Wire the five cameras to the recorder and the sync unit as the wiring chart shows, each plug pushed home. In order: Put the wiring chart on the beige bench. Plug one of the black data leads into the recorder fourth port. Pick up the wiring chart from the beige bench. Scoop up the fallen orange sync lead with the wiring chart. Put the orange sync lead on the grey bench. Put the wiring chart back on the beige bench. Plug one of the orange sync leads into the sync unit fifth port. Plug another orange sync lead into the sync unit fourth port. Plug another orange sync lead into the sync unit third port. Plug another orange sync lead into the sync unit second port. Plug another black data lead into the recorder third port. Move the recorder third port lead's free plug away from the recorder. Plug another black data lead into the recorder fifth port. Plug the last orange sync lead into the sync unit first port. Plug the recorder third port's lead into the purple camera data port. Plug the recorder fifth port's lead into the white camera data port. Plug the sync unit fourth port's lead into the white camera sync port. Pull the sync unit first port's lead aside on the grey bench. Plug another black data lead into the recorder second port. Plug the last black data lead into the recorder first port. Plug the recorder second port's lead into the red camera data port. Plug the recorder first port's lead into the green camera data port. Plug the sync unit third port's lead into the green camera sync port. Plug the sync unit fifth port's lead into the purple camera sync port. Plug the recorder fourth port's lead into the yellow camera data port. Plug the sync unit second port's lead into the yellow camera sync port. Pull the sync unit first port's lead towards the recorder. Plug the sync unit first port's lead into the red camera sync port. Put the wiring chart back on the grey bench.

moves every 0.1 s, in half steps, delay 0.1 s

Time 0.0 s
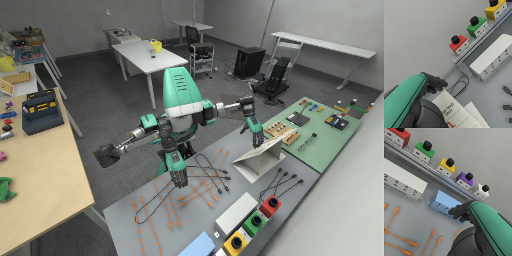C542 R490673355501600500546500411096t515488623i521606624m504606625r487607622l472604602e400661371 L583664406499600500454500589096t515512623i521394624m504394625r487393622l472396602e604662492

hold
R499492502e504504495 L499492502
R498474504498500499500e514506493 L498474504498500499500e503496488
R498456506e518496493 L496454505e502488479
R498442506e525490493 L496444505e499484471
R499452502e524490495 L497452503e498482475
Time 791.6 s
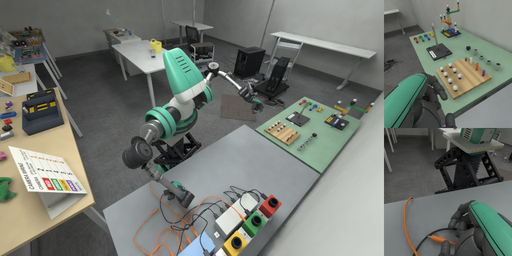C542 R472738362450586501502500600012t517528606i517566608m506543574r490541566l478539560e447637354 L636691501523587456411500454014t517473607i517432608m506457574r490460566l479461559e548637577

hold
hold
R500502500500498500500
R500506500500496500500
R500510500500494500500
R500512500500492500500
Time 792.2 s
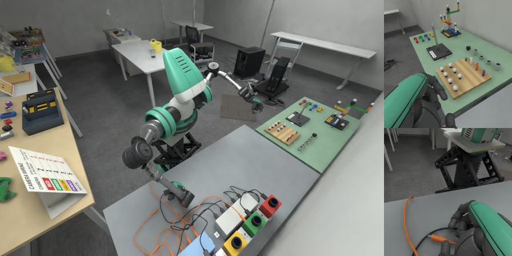C542 R472738362450587500501500600012t517528606i517566608m506543574r490541566l478539560e447637354 L636691501523587456411500454014t517473607i517432608m506457574r490460566l479461559e548637577

R500512497499492498500
R500512497499492498500
R499512498
R500512500
R500512500
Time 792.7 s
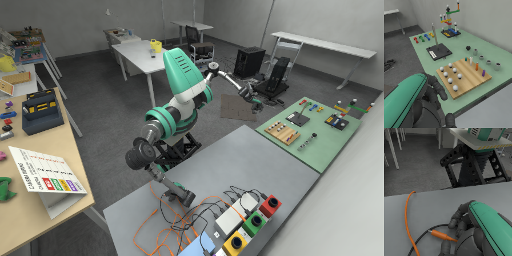C542 R472741361450587497495500600012t517528606i517566608m506543574r490541566l478539560e450638354 L636691501523587456411500454014t517473607i517432608m506457574r490460566l479461559e548637577

R500512500
R500510500
R500512500
R500512500
R500512500
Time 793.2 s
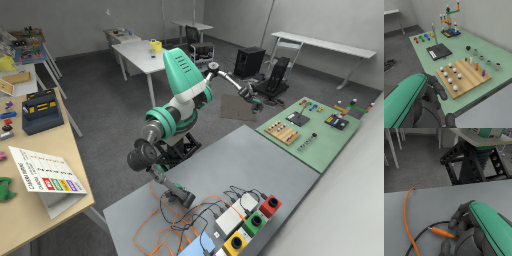C542 R472744361450587497495500600012t517528606i517566608m506543574r490541566l478539560e452640353 L636691501523587456411500454014t517473607i517432608m506457574r490460566l479461559e548637577

R500500500
hold
hold
hold
hold
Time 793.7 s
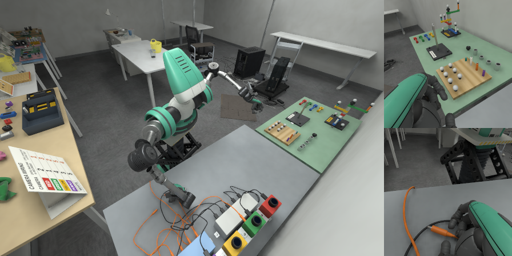C542 R472745361451587497495500600012t518528606i518566608m506543574r490541566l478539560e452640353 L636691501523587456411500454014t517473607i517432608m506457574r490460566l479461559e548637577

Ri499501500
hold
R497500500
R492500499
R487498500
R487498500
R489498499
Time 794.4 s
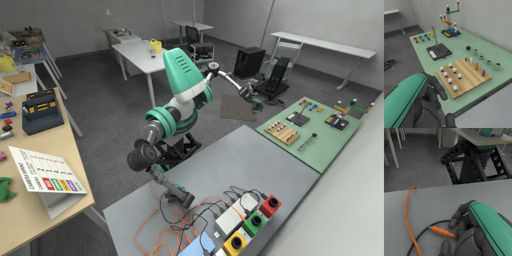C542 R470745361451587497495500600012t518528606i517567608m506543574r490541566l478539560e451640353 L636691501523587456411500454014t517473607i517432608m506457574r490460566l479461559e548637577

R487500500
Ri500499500
R496498501
hold
hold
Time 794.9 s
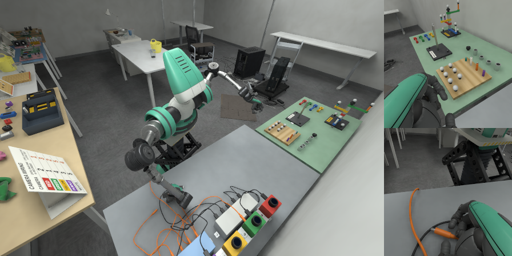C542 R468745361451587497495500600012t518528606i517566608m506543574r490541566l478539560e449639353 L636691501523587456411500454014t517473607i517432608m506457574r490460566l479461559e548637577

R500500500
Rt500505500i501495500
hold
Ri501495500
Rt500502500i500495500
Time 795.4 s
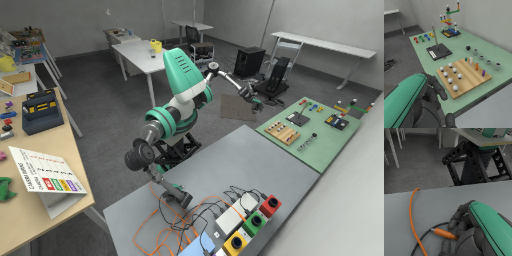C542 R468745361451587497495500600007t518531606i518563608m506543574r490541566l478539560e449639353 L636691501523587456411500454014t517473607i517432608m506457574r490460566l479461559e548637577

Ri500495500
Rt500502500i500495500
Rt500503500i501495500
Rt500503500i501495500
Rt500499500i500499499
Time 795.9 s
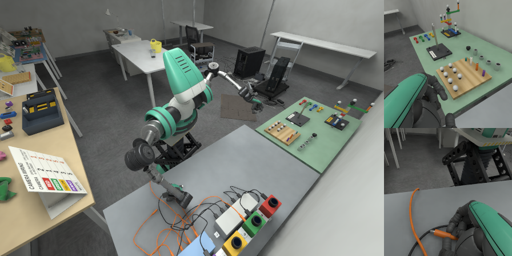C542 R468745361451587497495500600001t517534606i518556608m506543574r490541566l478539560e449639353 L636691501523587456411500454014t517473607i517432608m506457574r490460566l479461559e548637577

R500502500t500503498i500496497m500500499l501500499
Rt501506497i501493496m500500497r500500497l501500497
Rt501508496i502492496
R500502500m500500497r500500497
Rm500500497r500500497l501500497
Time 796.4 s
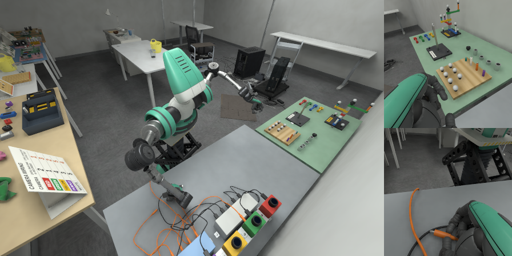C542 R468745361451587497495500600000t518534606i519555608m506543572r490541563l479539557e449639353 L636691501523587456411500454014t517473607i517432608m506457574r490460566l479461559e548637577

Rt500505498i500494497m500500497
Rt500506498m500500497r500500497
Rt500507497i500493496m500500497r500501497l500500498
Rt500508497i501492496m500500497l500500498
Rm500500497r500501497
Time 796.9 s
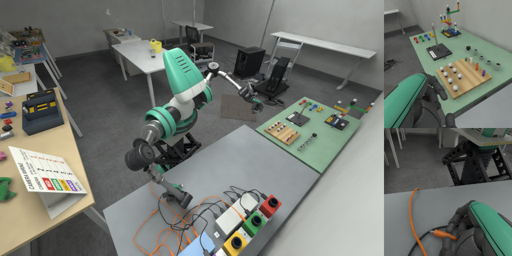C542 R468745361451587497495500600000t518535606i519555608m507544567r490541560l479539554e449639353 L636691501523587456411500454014t517473607i517432608m506457574r490460566l479461559e548637577

Rm500500497l500501498
Rm500501498r500501498
hold
hold
R500496500t501509496i502491495r499501499l500501500
R500492500t501511495i502490494
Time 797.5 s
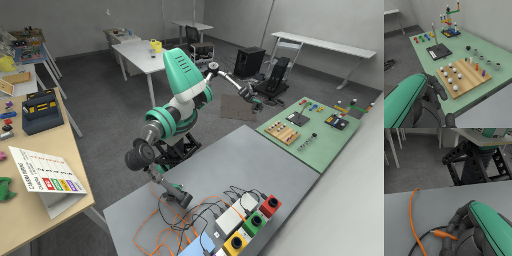C542 R468745361451587497495500600000t517535606i519555608m507544563r490542556l479540551e449639353 L636691501523587456411500454014t517473607i517432608m506457574r490460566l479461559e548637577

R499486498t501510495m500501499
R499480498t501507497i501493496l500501499
R501466494500492500500t500505498i501494497
R501448489500484500500
R503432480499474498500
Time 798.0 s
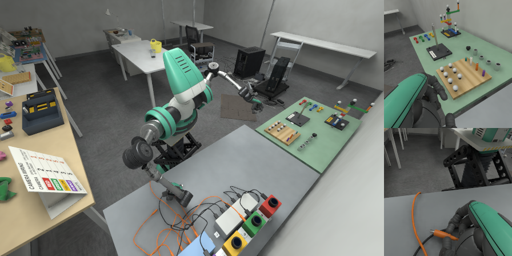C542 R468739360451587495491501600000t517535607i519555609m507545562r490543556l478542550e447637354 L636691501523587456411500454014t517473607i517432608m506457574r490460566l479461559e548637577

R503424475496466498500t501507497i502493496
R505428471496460498500t501508496i502492495
R507436469496460498500t501509496i502491495
R506446468496460498500t501510495i501490494
R506452468498460497500t501509495i500491494
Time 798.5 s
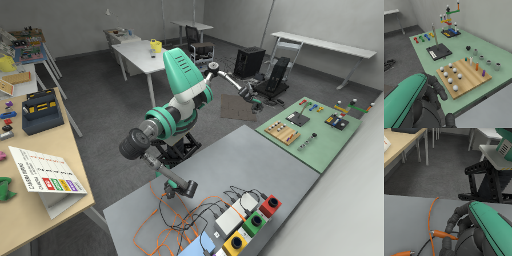C542 R470722353457588479462504592000t518535607i520555609m507545562r490543555l478542550e445626359 L636691501523587456411500454014t517473607i517432608m506457574r490460566l479461559e548637577

R507458469498460497500t501508496i500492495
R508460468498460497500t501506497i501494496
R507462467498458497500
R507464467496460495500
R509466465496460495500l501500501
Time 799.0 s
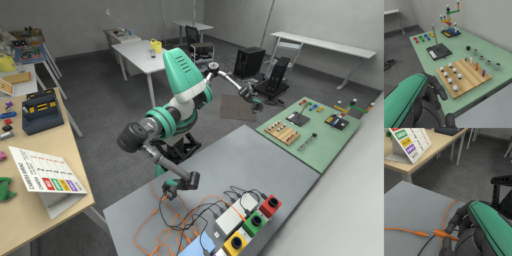C542 R472712344471589464432508573000t518535607i519555609m507545562r490543555l478542550e443620362 L636691501523587456411500454014t517473607i517432608m506457574r490460566l479461559e548637577

R509466465499460496500
R509466463499460496500
R511468461499460496500
R511470459499460496500
R511472459499458496500
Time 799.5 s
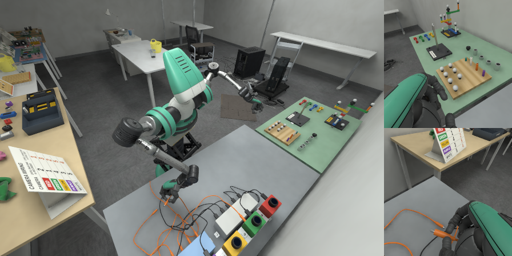C542 R475704334489589456412512546000t518535607i519555609m507545562r490543556l478542551e438616366 L636691501523587456411500454014t517473607i517432608m506457574r490460566l479461559e548637577

R512472460499458493500
R512476463501460494500
R510478464501460494500
R510480464501460494500
R512480463501460494500
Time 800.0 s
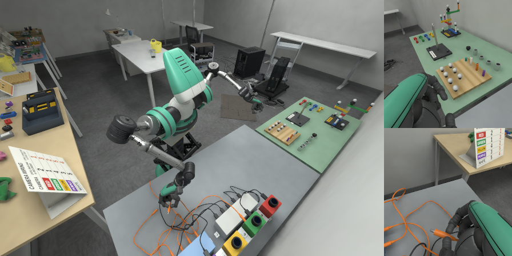C542 R479698325510589456402517513000t518535607i519555609m507545562r490543556l478542551e431615369 L636691501523587456411500454014t517473607i517432608m506457574r490460566l479461559e548637577

R513482462502460496500
R515484461502460496500
R517484457502460496500
R520486451502460496500
R527488444502460496500
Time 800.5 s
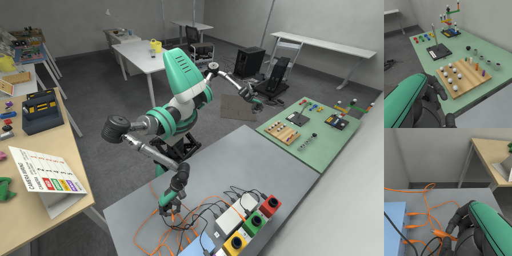C542 R483693315527590465404521479000t518535607i519555609m507545562r490543556l478542551e424616371 L636691501523587456411500454014t517473607i517432608m506457574r490460566l479461559e548637577

R539496427502462496500t501507497i501493496
R553506411502466496500t501508496
R559518409502472496500t501509496i502491495
R558526418500478497500t501510495i502490494
R548526435500488497500t501511494i502489493
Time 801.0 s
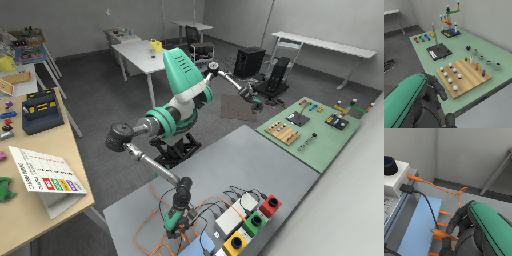C542 R495695296538590477415524453000t518535607i519555609m507545562r490543556l478542551e429622365 L636691501523587456411500454014t517473607i517432608m506457574r490460566l479461559e548637577

R539520452499494498500
R523512474499498498500
hold
R500500500t502510494i498490493
Rt501507496i497493495
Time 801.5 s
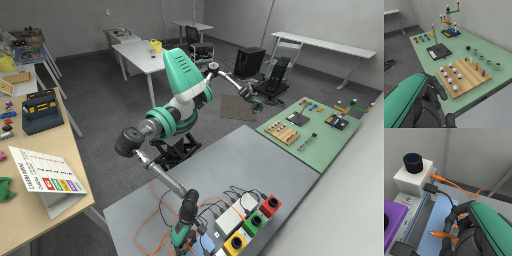C542 R502698288540589479418525449000t517534607i523555609m507545562r490543556l478542551e439624360 L636691501523587456411500454014t517473607i517432608m506457574r490460566l479461559e548637577

Rt501506497i497494496
R507498492503504498500t502508496i498492495
R517494479511512494500
R524490472515518491500t502509496
R525490470517518489500t502510495
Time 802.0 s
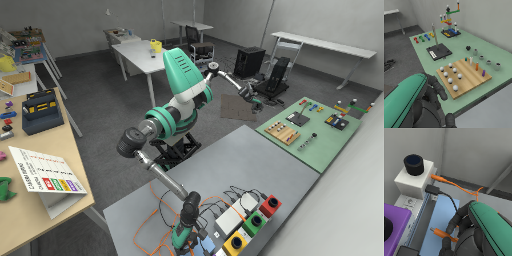C542 R504698285541589481416529455001t518534607i519554609m507545562r490543556l478542551e442625360 L635690501523587456411500454014t517473607i517432608m506457574r490460566l479461559e548637577

R522492476513514490500t501511494i502490494
R518496481t502513493i503489493
R510498487t502514492i503487492
Rt501510495i502491495
Rt501509495i502492495
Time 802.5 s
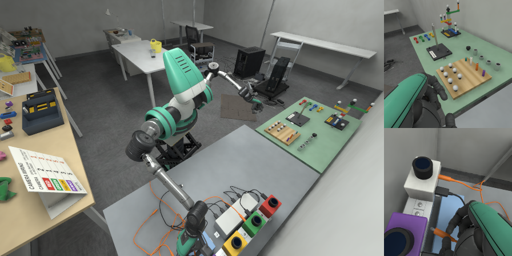C542 R508697280544588484414536464001t518534607i519554609m507545562r490543556l478542551e451627357 L636691501523587456411500454014t517473607i517432608m506457574r490460566l479461559e548637577

hold
hold
hold
R500498500506492501500
R500496500510482503500
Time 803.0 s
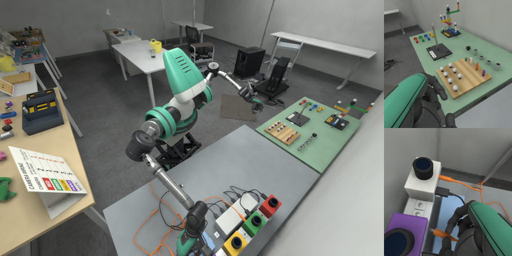C542 R508697280544588484414536463001t518534607i520555609m507545562r490543556l478542551e451627357 L636691501523587456411500454014t517473607i517432608m506457574r490460566l479461559e548637577

R499494498511478501500
R499494498510482503500
R500496500506488501500
hold
hold
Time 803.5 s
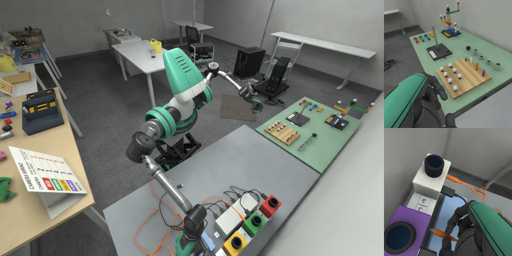C542 R508696280544590497420538454001t518534607i520555609m507545562r490543556l478542551e451629357 L636691501523587456411500454014t517473607i517432608m506457574r490460566l479461559e548637577

R499498498
R500498497
R502498496
R504498495
R504498495
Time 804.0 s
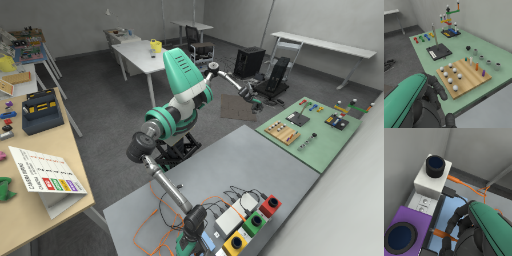C542 R508696280544590497420538454001t518534607i520555609m507545562r490543556l478542551e451629357 L636691501523587456411500454014t517473607i517432608m506457574r490460566l479461559e548637577

hold
R502500496
R502500496
hold
R503498498t502510495i501491494
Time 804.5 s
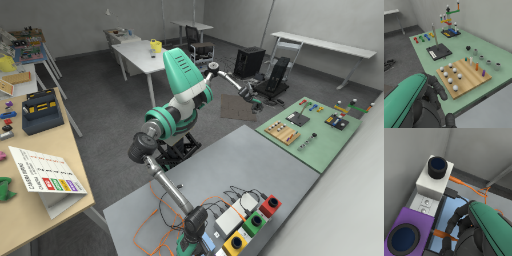C542 R509695279544590497420538454000t518535607i520555609m507545562r490543556l478542551e453629357 L636691501523587456411500454014t517473607i517432608m506457574r490460566l479461559e548637577

Rt502512494i501489493
Rt503513493i502488492
Rt503515492i502486491
R502502499t503521487i502481486m500500501
hold
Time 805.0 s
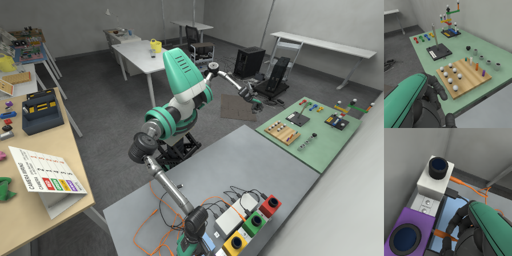C542 R509695279545589497420538454000t517535607i519555609m507545562r490543556l478542551e453629357 L636691501523587456411500454014t517473607i517432608m506457574r490460566l479461559e548637577

R500504497t504523484i505480484
R505504494i505479484
R508502491
R510500490m500500499
R510500490
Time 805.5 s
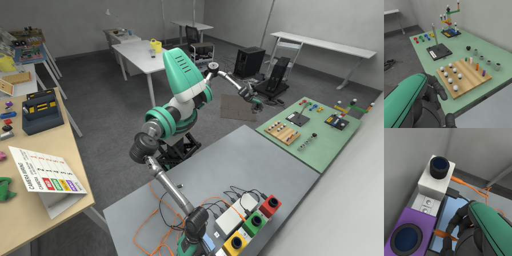C542 R510696278544590497420538454000t517535606i518555609m507545563r490543556l478542551e454630356 L635690502523587456411500454014t517473607i517432608m506457574r490460566l479461559e548637577

R511502489
R515502486500500500500
R516500485
R515500486t506521487i505478483
Rt504521486i505478482
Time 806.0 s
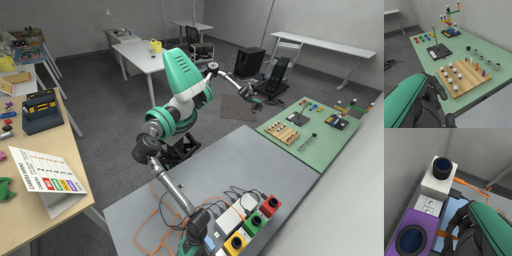C542 R511696277544590497419538455000t516536606i518555610m507545562r490543556l478542551e457631356 L635690502523587456411500454014t517473607i517432608m506457574r490460566l479461559e548637577

R511498491
hold
hold
R511498494t505517490i504481486
R508498497t502507497i501492496
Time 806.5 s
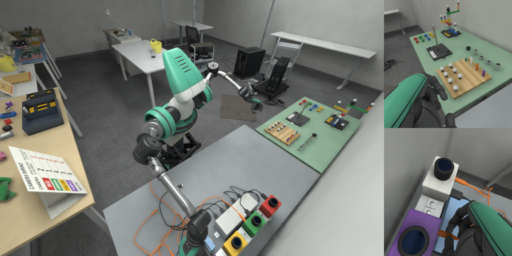C542 R511696277544590497419538455000t514537606i519556610m507545562r490543556l478542551e458631356 L635690502523587456411500454014t517473607i517432608m506457574r490460566l479461559e548637577

R506498498t500499500i500501500
R504498502t500498500
R502496506t501498500i500502500
R499492508t500497500i500502499
R491484515t500495501i499505499m500500501r500500501l500500501
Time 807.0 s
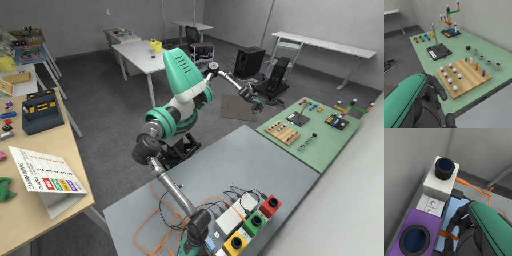C542 R511696277544590497420538454002t515535606i518559610m507545562r490543556l478542551e457630356 L636691501523587456411500454014t517473607i517432608m506457574r490460566l479461559e548637577

R484476522t501494501i499507498m500499505r500498504l500498503
R473470536t502496500i499506497m500499506r500499503l500499503
R462472549500500503500t502499500i500503498m500500506r500498506l501498505
R449478565498498507500t502500500i500499499m500500506r500500504l500500503
R443482577494496512500m500500505r500500504l500500503e406488525
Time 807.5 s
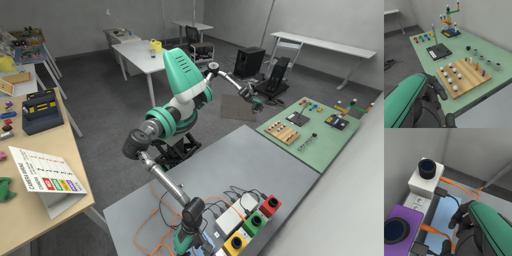C542 R505690285543590496419537454011t516530606i517566607m507545569r490541561l478540555e447626359 L636691501523587456411500454014t517473607i517432608m506457574r490460566l479461559e548637577

R439488585491494515500m500499504r500500502l500500502e404496529
R439490588488494517500r500500502e409502533
R437494589489494519500r500500502
R439496588489494519500m500500501r500500502l501500501
R444498578489496519500
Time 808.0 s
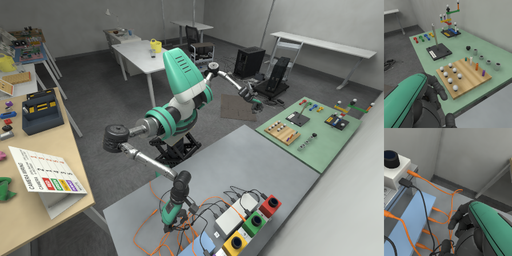C542 R490687306532594489418522447009t517530606i518564607m507544573r490541565l478540558e424625366 L636691501523587456411500454014t517473607i517432608m506457574r490460566l479461559e548637577

R452500565489496519500r500499501
R469500539l500499501
R487500515
R498502501502500503500
hold
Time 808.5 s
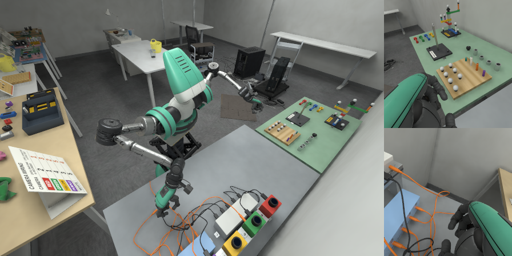C542 R481687317524596484418511444009t518530606i518564607m507544574r490540566l478539560e415623373 L636691502523587456411500454014t517473607i517432608m506457574r490460566l479461559e548637577

Rl501500500
R498498501
B500503498
B502511493
B504524484
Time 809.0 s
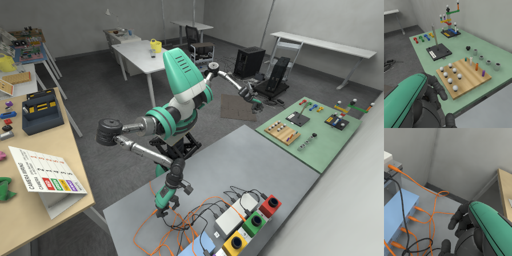C542 R481687317523596484418510444009t518530606i518564607m507544574r490540566l479539560e415622373 L636690501523587456411500455014t517473607i517432608m506457574r490460566l479461559e549637577

B506536476
R508496507498500501500 B508547469
B510555464
B512561460
B512563458
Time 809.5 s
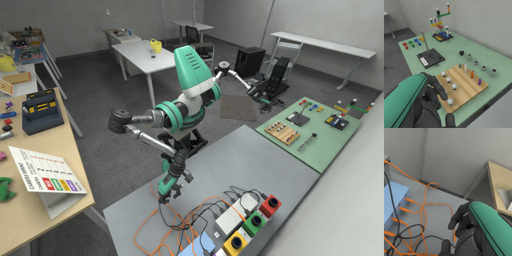C542 R482687332521596482413510453009t518530606i518564607m507544574r490540566l479539560e421622391 L654690500519587454407500463014t517473607i517432608m506457574r490460566l479461559e571637583

B512563459
B511559461
R500498500 B510552465
B508543471
B505532479
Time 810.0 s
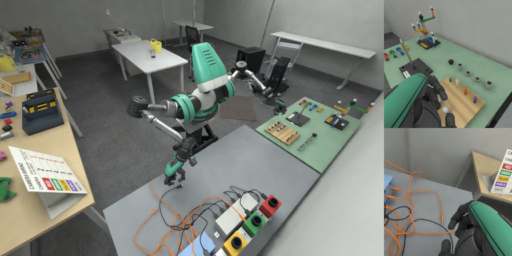C542 R486687351518596479407510465009t518530606i518564607m507544574r490540566l479539560e433622419 L679691495512587451403500476014t517473607i517432608m506457574r490460566l479461559e608637588

B503519488
hold
hold
hold
hold
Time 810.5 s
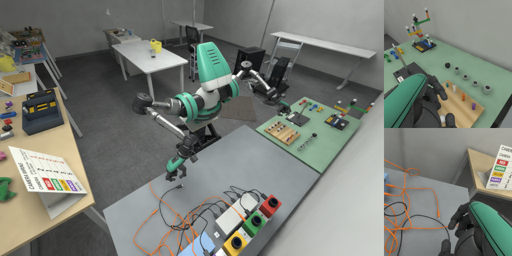C542 R486687355518596479406510467009t518530606i518564607m507544574r490540566l479539560e437622427 L683690493511587451402500479014t517473607i517432608m506457574r490460566l479461559e619637589

hold
R500504510496480499500t500497500i500502500
R496514519493460500500t499495500i499505500
R491524526491446498500
R491530526491446498500
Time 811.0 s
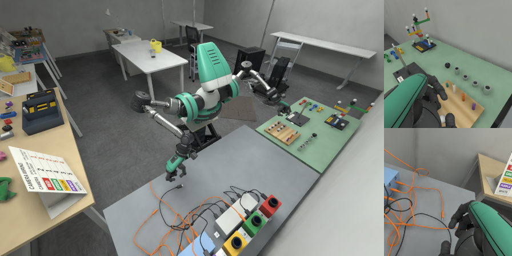C542 R486689357521595479413509451014t517526606i517568607m507544574r490540566l479539560e434622431 L684691493511587451402500479014t517473607i517432608m506457574r490460566l479461559e619637589

R493538525490444497500t500499500
R496546525491446496500
R496554525492446494500
R493560522492446494500
R492564524492444494500
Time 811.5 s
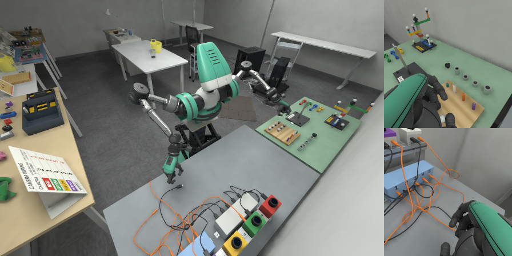C542 R485700364533593485446506416017t517525606i517569607m507544574r490540566l479539560e428620447 L684691493511587451402500479014t517473607i517432608m506457574r490460566l479461559e619637589

R493568522493444492500
R493570522494446491500
R494572521494446491500
R494572518494446491500
R495572516496446489500
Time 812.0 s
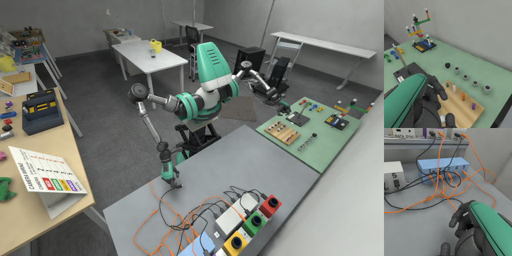C542 R484718370543590498491503400017t517525606i517569607m507544574r490540566l479539560e426622450 L684691493511587451402500479014t517473607i517432608m506457574r490460566l479461559e619637589

R495572514497446490500
R496570515497450490500
R498562513499466494500
R499550512501482496500e499532469
R498530506e499520484
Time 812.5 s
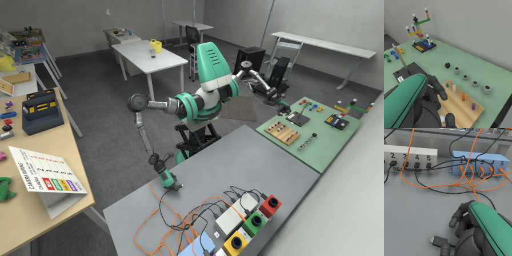C542 R483735374547587515530500404017t517525606i517569607m507544574r490540566l479539560e427629438 L684691493511587451402500479014t517473607i517432608m506457574r490460566l479461559e619637589

Re499508494
hold
hold
hold
R503502500
R504506498500498500500
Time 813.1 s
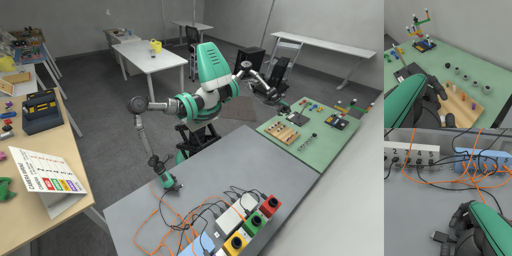C542 R483737374547587516531500405017t517525606i517569607m507544574r490540566l479539560e427632436 L684691493511587451402500479014t517473607i517432608m506457574r490460566l479461559e619637589

R507508498
R507510498500498500500
R507510498497498500500
R506510499
R506510499500498500500
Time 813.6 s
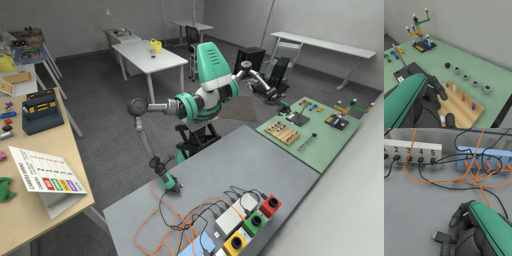C542 R485740374547587516533499405017t517525606i517569607m507544574r490540566l479539560e426634434 L684691493511587451402500479014t517473607i517432608m506457574r490460566l479461559e619637589

R506510499
R506510499500498500500
R504512501
R503512500
R501510498
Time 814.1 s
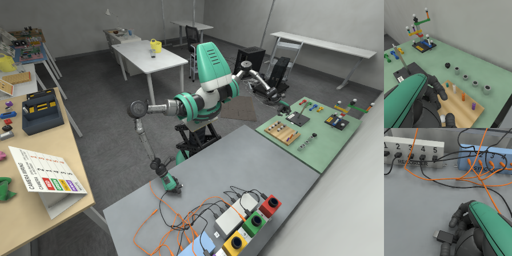C542 R486743374547587517534500406017t517525606i517569607m507544574r490540566l479539560e426637433 L684691493511587451402500479014t517473607i517432608m506457574r490460566l479461559e619637589

R498510499
R500512500
R500512500
R500512500
R499498502
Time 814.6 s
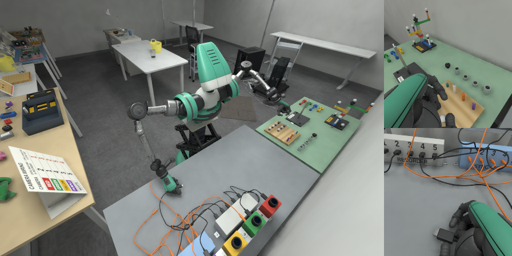C542 R486745373547587516534499406017t517525606i517569607m507544574r490540566l479539560e426639432 L684691493511587451402500479014t517473607i517432608m506457574r490460566l479461559e619637589

R499498502
Rt499499501i500500501
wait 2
R500500500
Rt500504500i500496500
R500502500t501505500i501495500
